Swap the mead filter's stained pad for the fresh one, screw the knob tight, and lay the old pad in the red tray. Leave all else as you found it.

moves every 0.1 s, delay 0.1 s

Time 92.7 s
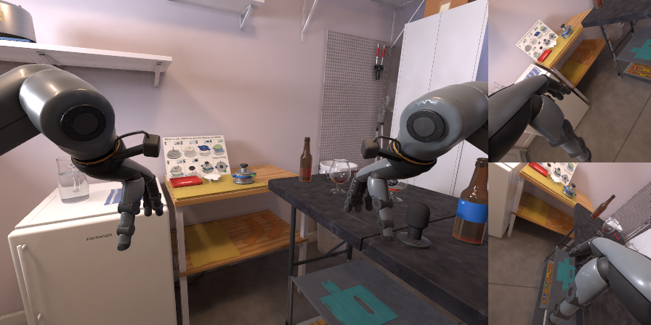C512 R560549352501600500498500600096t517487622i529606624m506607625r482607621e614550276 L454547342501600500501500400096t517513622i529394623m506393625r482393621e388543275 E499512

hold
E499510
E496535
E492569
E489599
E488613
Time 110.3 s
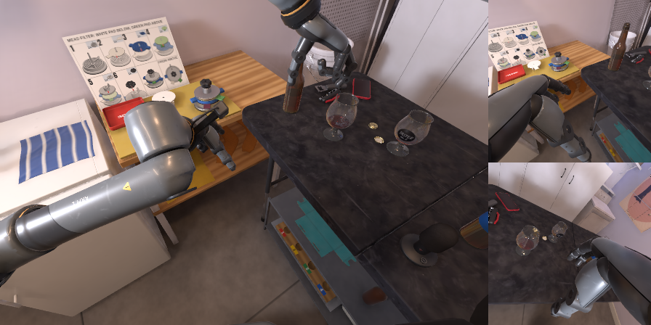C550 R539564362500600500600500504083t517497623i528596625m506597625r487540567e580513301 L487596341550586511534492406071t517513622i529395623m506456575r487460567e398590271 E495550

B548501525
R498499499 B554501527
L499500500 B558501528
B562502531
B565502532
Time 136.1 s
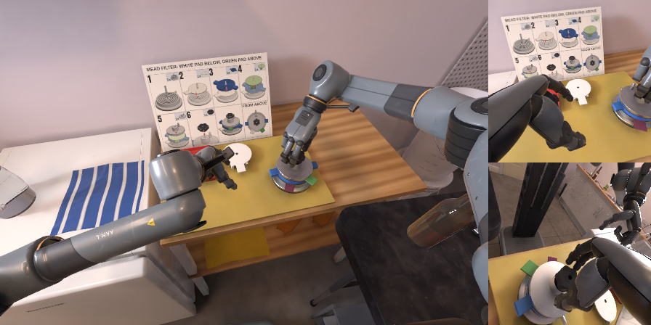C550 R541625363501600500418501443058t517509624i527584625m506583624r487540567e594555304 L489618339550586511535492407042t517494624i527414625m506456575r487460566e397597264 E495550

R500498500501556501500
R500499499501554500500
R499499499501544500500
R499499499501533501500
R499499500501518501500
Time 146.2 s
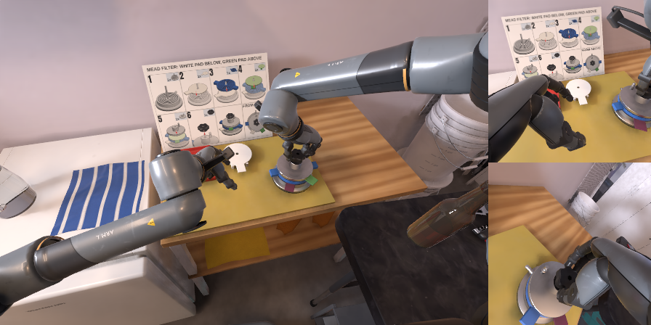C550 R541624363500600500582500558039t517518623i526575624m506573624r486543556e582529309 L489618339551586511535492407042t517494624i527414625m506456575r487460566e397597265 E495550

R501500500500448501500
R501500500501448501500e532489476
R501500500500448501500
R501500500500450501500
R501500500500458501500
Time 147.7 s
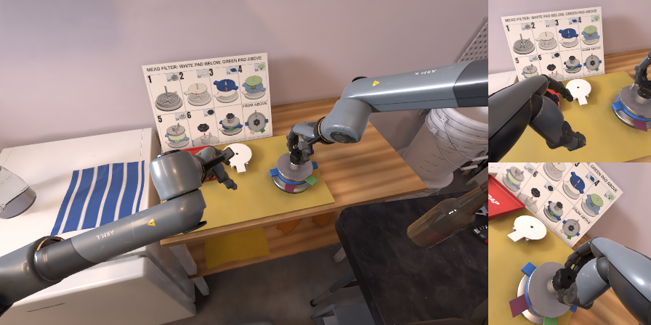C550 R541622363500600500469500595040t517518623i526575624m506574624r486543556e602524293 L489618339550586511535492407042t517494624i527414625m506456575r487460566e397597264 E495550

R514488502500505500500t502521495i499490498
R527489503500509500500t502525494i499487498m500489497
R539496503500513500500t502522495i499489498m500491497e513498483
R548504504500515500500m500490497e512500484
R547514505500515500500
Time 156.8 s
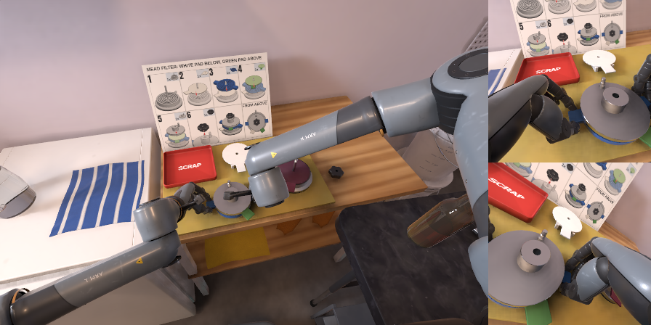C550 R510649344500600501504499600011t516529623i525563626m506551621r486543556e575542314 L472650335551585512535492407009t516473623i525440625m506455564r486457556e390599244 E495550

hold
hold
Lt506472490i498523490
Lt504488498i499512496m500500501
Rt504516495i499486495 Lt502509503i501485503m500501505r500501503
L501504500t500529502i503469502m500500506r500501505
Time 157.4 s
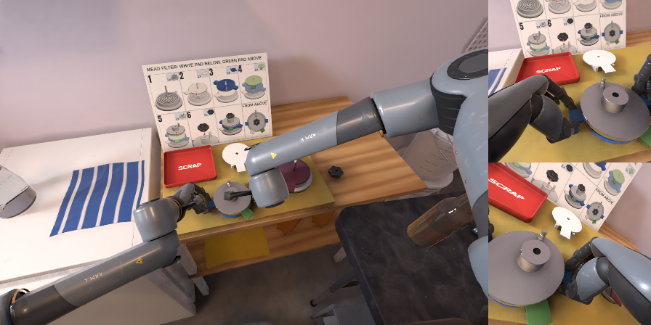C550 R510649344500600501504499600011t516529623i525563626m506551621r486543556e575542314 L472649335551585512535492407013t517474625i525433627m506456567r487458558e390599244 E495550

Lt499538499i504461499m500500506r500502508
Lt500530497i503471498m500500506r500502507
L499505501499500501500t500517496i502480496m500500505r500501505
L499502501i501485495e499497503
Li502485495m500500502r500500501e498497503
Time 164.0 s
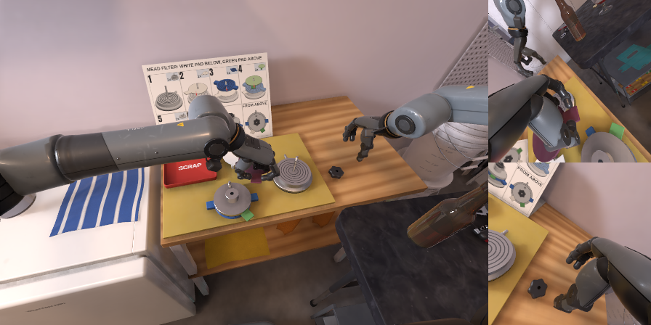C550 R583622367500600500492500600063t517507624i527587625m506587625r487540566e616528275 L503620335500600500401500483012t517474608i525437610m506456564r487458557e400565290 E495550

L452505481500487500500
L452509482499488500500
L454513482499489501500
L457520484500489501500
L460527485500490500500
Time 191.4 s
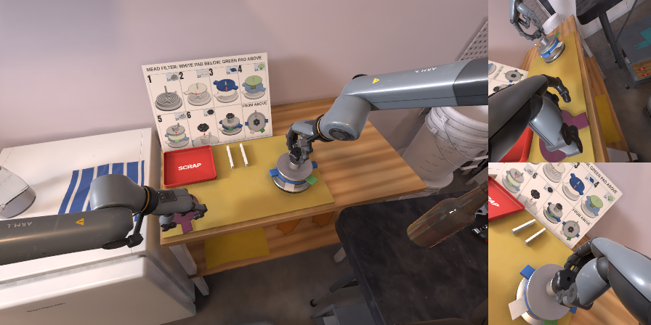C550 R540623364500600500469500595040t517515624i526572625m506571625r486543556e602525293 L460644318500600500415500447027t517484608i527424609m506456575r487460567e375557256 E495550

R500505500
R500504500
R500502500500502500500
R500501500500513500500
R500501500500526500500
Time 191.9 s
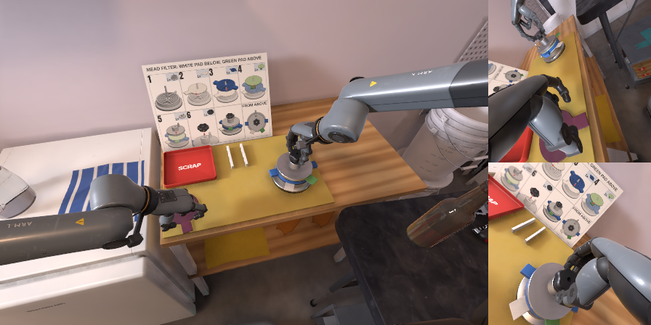C550 R540624364500600500477500597040t516515624i526572625m506571625r486543556e601525295 L460644318500600500415500447027t517484608i527424609m506456575r487460567e375557257 E495550

R501502501500540499500
R501502501499551499500e473502523
R501502501500555499500t503519497
R501502500500556499500
R501502500499556499500
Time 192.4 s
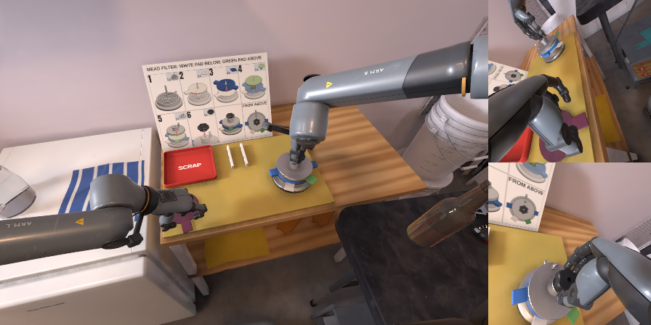C550 R541624364500600500561500579040t516515624i526571625m506571625r486543556e588527306 L460643318500600500415500447027t517484608i527424609m506456575r487460567e375557257 E495550

R501502500499556500500
R501503499499556500500
R501503499499556499500t504520497i499490498e471520515
R500503499499556499500
R500503499499556500500
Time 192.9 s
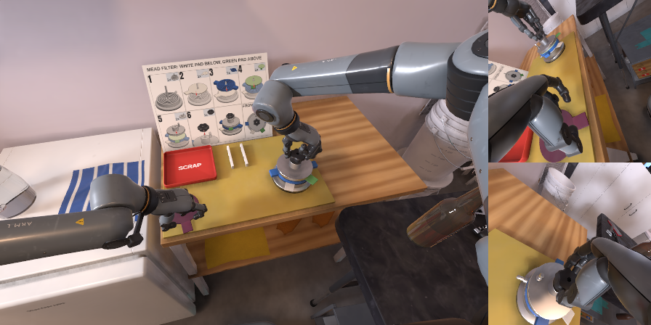C550 R541624364500600501599500486040t516515624i526572625m506571625r486543556e573538314 L460644318500600500415500447027t517484608i527424609m506456575r487460567e375557257 E495550

R500503499499556500500
R500503499499556500500
R500503499499556500500
R500503499499556500500
R500503499500556500500
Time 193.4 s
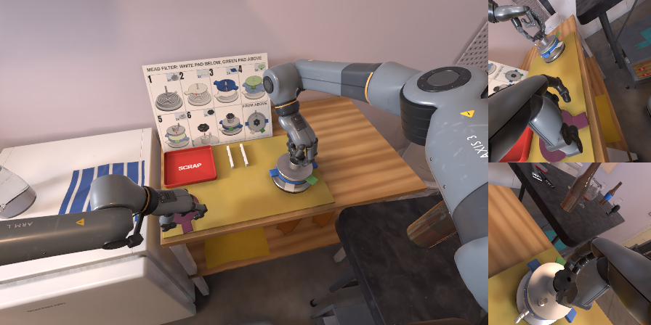C550 R541624363500600500528500404040t517515624i526572625m506571625r486543556e569551316 L460644318500600500415500447027t517484608i527424609m506456575r487460567e375557256 E495550

R500503500500556500500
R500503500499556500500
R501503500499556501500
R501503501500556501500e544502481
R501502501500556500500
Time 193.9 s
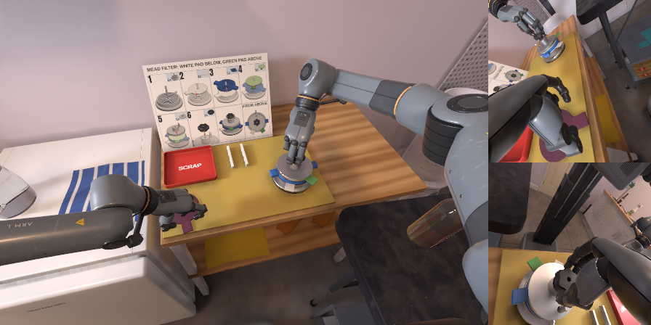C550 R540624363501600501440501420040t517515624i526572625m506571625r486543556e585556310 L460644318500600500415500447027t517484608i527424609m506456575r487460567e375557256 E495550

R501502501500556500500
R502502501500556501500
R502501501500556501500
R502501501500555501500 L500500500
R502501501500546501500
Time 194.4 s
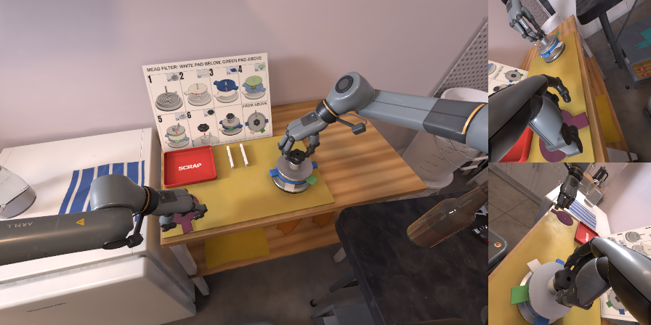C550 R540625363501600500402501520039t517516624i526572625m506571625r486543556e607552294 L460644318500600500415500447027t517484608i527424609m506456575r487460567e375557256 E495550

R502501500500534501500
R501501500500519501500
hold
hold
hold
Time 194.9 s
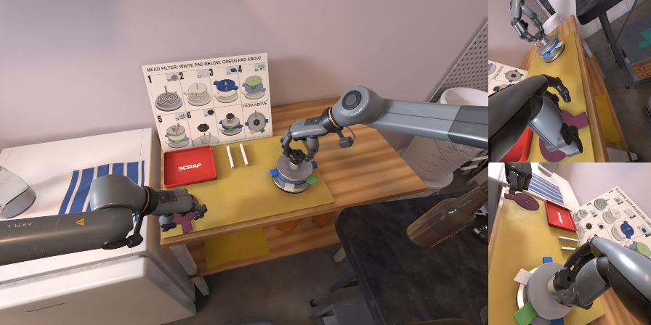C550 R540625363500600500409500542039t517516624i526572625m506571625r486543556e610548290 L460644318500600500415500447027t517484608i527424609m506456575r487460567e375557256 E495550

R502500500t501510499i500494499m500495499
R503500499500498500500t499500500i500499500m500499500
R503500499500487500500t500499500i500501500m500501500
R502500500500475500500t500498500i500501500m500501500e491508511
R501501500500461500500t500497500i500501500m500501500
R501501499501450500500t500496500i500501500m500502500
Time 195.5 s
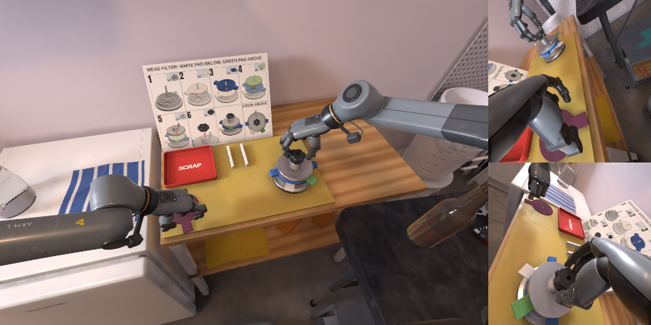C550 R540624364500600500400500508045t517514624i526577625m506575625r486543556e606551294 L460644318500600500415500447027t517484608i527424609m506456575r487460567e375557256 E495550

R500502499500445500500t500493500i501508499m500510499r500499504
R500501500500444500500t500495500i501510499m500511499r500499505
R499500499500444500500t500498500i501507499m500509499r500499505
R499499499500445499500i500501500m500502500r500499506
R499499500501445499500t500501500r500499505
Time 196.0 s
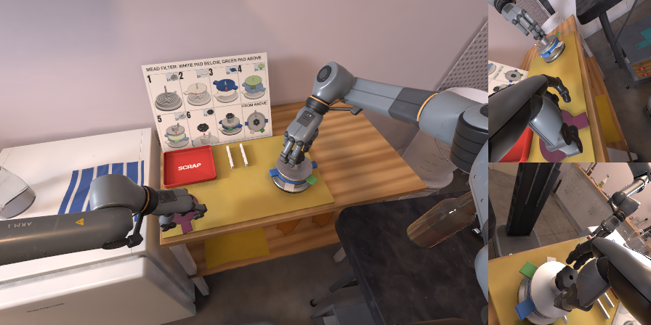C550 R541625363499600500443500418061t517508624i527585624m506586624r487541562e584557310 L460644318500600500415500447027t517484608i527424609m506456575r487460567e375557256 E495550

R499499500501444500500m500498500r500499504
R499500500500444499500
R500500500501445499500r500500501
R500499500501444499500
R500499500501444499500
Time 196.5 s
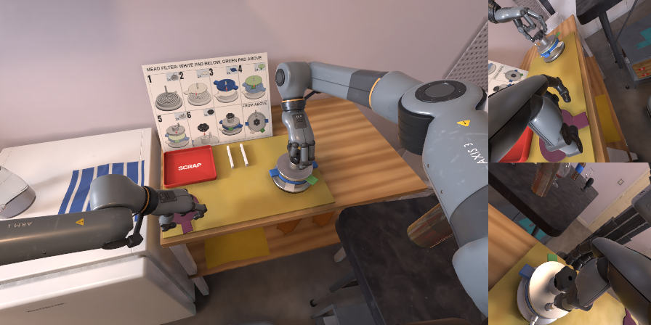C550 R541625363500600500551500414059t517509624i527584625m506585625r487540566e569552316 L460644318500600500415500447027t517484608i527424609m506456575r487460567e375557256 E495550

R499499500501444500500e500474500
R500499501501444500500
R500499500501445500500
R500499500501445500500
R500499500501445500500
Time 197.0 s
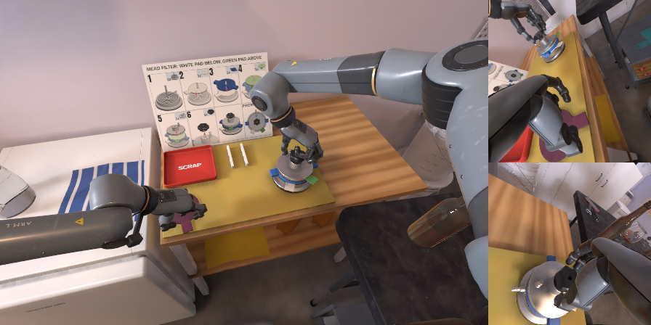C550 R541624363500600500600500491059t517509624i527584625m506585625r487540566e573538314 L460643318500600500415500447027t517484608i527424609m506456575r487460567e375557256 E495550

R500499500500445500500
R500499500500445500500e528477484
R499499500500445501500
R500499500500445501500
R501500499500445500500
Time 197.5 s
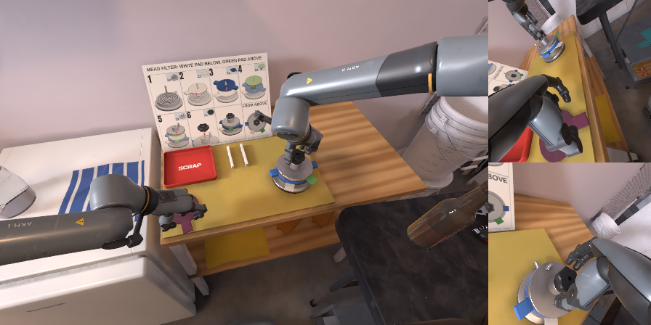C550 R541625363500600499548500588059t517509624i527584625m506585625r487540566e589528305 L460644318500600500415500447027t517484608i527424609m506456575r487460567e375557256 E495550

R501500499501446501500e532492474
R501500500500448501500
R501499500500456501500
R501499501500467501500
R501499502500482501500
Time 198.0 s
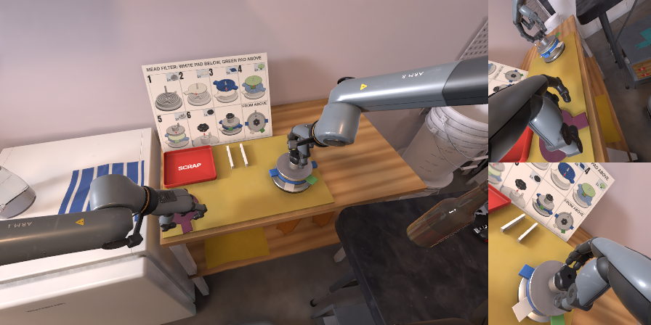C550 R540625363501600500470501596059t517509624i527584625m506585625r487540566e601525294 L460644318500600500415500447027t517484608i527424609m506456575r487460567e375557256 E495550

hold
R500500502500500501500
R500500501
Rt500502500i500497500m500497500
Rt500507500i499492500m500492500
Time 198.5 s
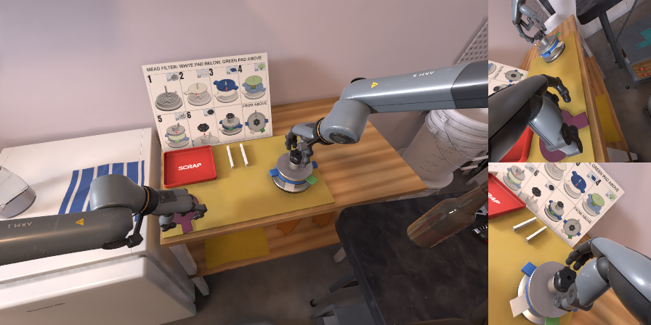C550 R540624363500600500469500595058t517509624i527584625m506584625r487540566e602525294 L460644318500600500415500447027t517484608i527424609m506456575r487460567e375557256 E495550

R501500500500503500500t500511500i499488500m500488500
R500500500500514500500t500511500i499490500m500490500
R499500500500526500500t500503500m500495500
R499500500500539500500t501504499i500497499m500498499e484500515
R499500500500550500500t502517496i499491498m500493497r500500498
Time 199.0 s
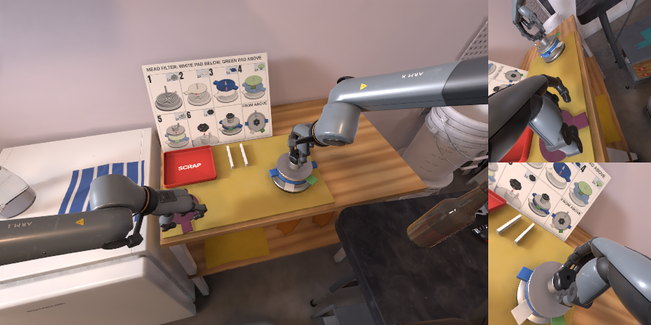C550 R541625363500600500505500600042t516516624i526575625m506574625r487540566e599526297 L460644318500600500415500447027t517484608i527424609m506456575r487460567e375557256 E495550

R499500500500555499500t503530492i499486496m500487495r500500497
R499500500500556499500t504532491i499485496m500486495e463507527
R499500500500556499500t505533490i499482496m500484495r500500497
R499500500499556499500t505533491r500500497
R500500500499556499500
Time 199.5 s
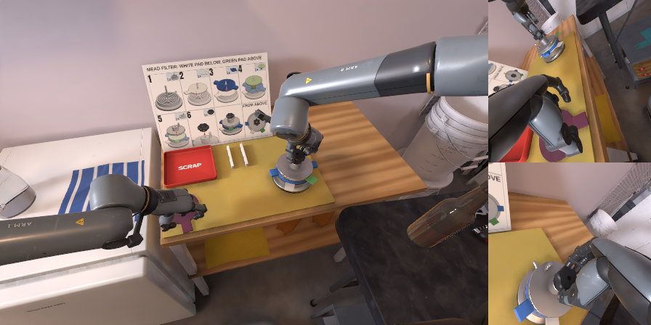C550 R541624363500600500593500538039t515518623i526574624m506573624r487540561e581531310 L460644318500600500415500447027t517484608i527424609m506456575r487460567e375557256 E495550

R500501500499556499500t505530492i499483497m500485496r500500497
R500501500500556500500t505528493i499485497m500487497
R500501500500556500500t505525494i499487497m500489497r500501497
R500501500499556500500t505521495i499488497m500490497
R500501500499556500500t505519496i499490498m500491497r500501498
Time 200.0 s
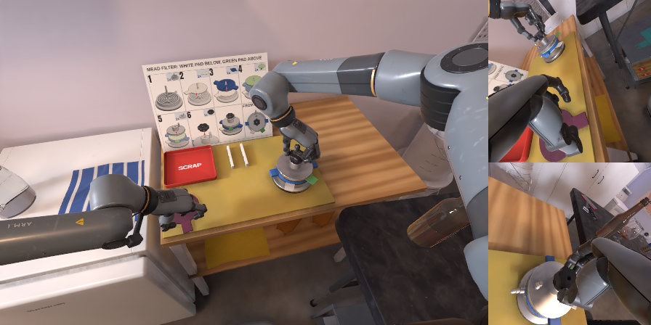C550 R541624363500600500579500439039t516517623i526574625m506573624r487541558e570544316 L460644318500600500415500447027t517484608i527424609m506456575r487460567e375557256 E495550

R501501500499556500500t504518497m500492498r500501499
R501501500500556500500t503520496i499489498m500491497r500501499
R501501500500556500500t503523495i499488498m500490497r500501499
R502501500499556500500t504525495i499487498
R502501500499556500500t504527494i499486497m500489497e527509491
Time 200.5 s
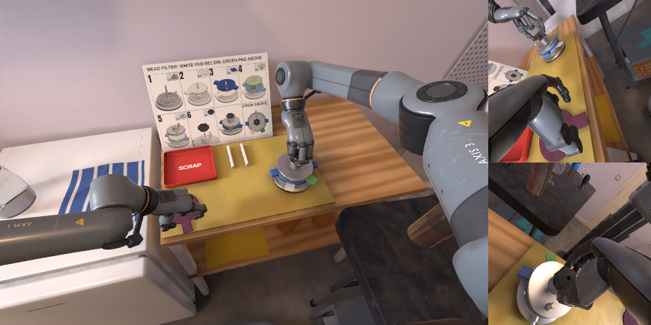C550 R540624363500600500498500400039t516517623i526574625m506573624r486543556e572555314 L460644318500600500415500447027t517484608i527424609m506456575r487460567e375557256 E495550

R502501500500556500500
R502500500500556500500t504525494
R502500500500556501500
R502500500500556501500
R502499500500557501500
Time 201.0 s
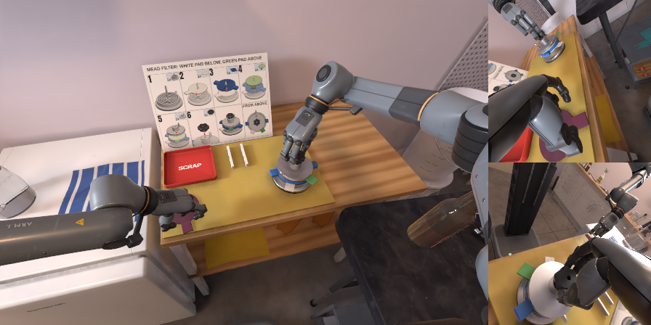C550 R540625363501600500408501461039t516518623i526574625m506573624r486543556e595556304 L460644318500600500415500447027t517484608i527424609m506456575r487460567e375557256 E495550

R502499500500556500500t504524495i499487497
R502499500500554500500
R501499499500546501500
R501499499500534501500t504523495
R501499499500519501500
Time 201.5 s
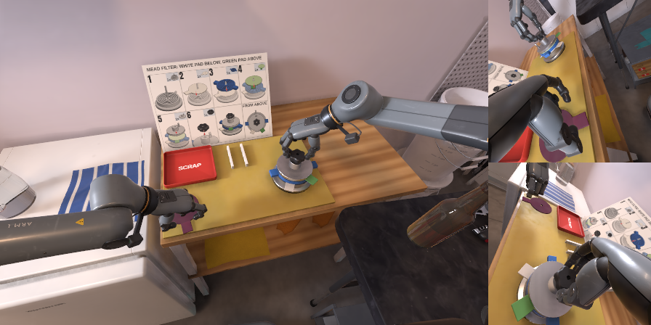C550 R540625363500600500407501537039t517518623i526574625m506573625r486543556e610549290 L460644318500600500415500447027t517484608i527424609m506456575r487460567e375557256 E495550

Rt504522496m500489497
hold
hold
Rt502511498i499493499m500495498
R500500499500497500500t500500499i500499500m500499500
R500500499500487500500t500499500i500501500m500501500e496503506
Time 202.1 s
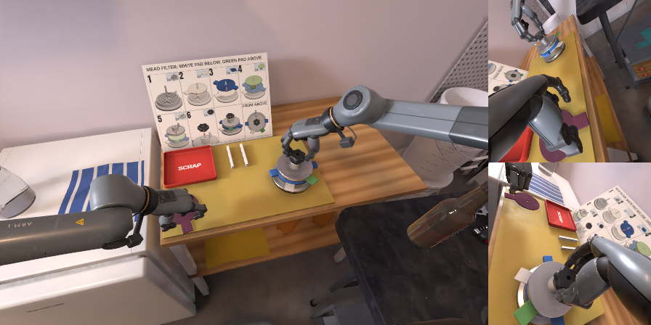C550 R540625363500600500408500538042t517516623i526575625m506574625r486543556e610548290 L460644318500600500415500447027t517484608i527424609m506456575r487460567e375557256 E495550

R501500499500475500500t500499500i500501500m500501500
R501501499500461500500t500498500i500502500m500502500
R500501499500450500500t500497500i500502500m500502500
R500501500500445500500t500493500i501508500m500508500r500499504
R500500500500445500500m500510499r500499505
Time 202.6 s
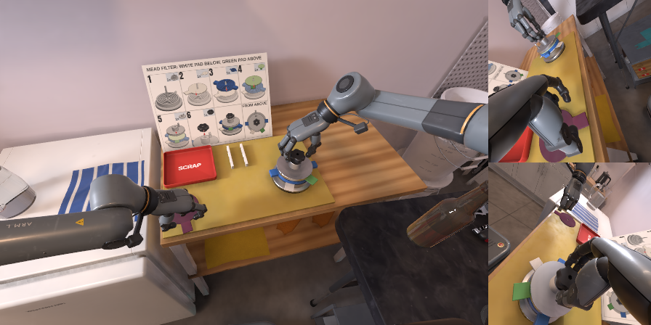C550 R541625363500600500410500457053t517512624i527582625m506581625r487542558e599555301 L460644318500600500415500447027t517484608i527424609m506456575r487460567e375557256 E495550

R499500500500445500500i500505500m500506500r500500506
R499500500500445500500t500499500i500501500m500501500r500499506
R499500500500445500500
R499500500501445499500r500499504
R499499500501444499500
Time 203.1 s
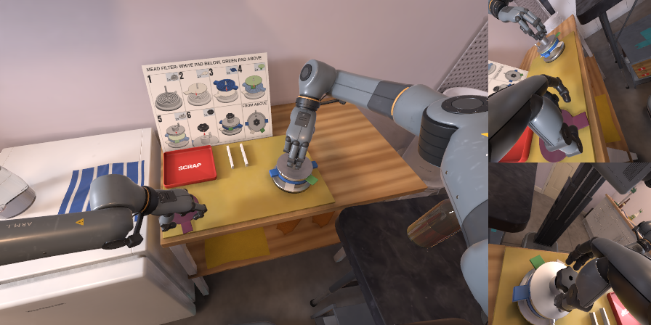C550 R541625363499600500481500402058t517509623i527584625m506584625r487541565e575557313 L460644318500600500415500447027t517484608i527424609m506456575r487460567e375557256 E495550

R500499500501444499500
R500499500501444499500
R500500500501445499500
R500500501501445500500e500474500
R500499501501444500500
